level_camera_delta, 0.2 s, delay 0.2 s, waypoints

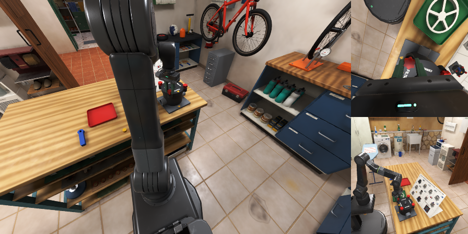R -35 426 599, 0 100 0, -89 0 46, 30. Base. Camera 586, 0 74 67, 100 0 0

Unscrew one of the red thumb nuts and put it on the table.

R500500500500392500490 B500500500
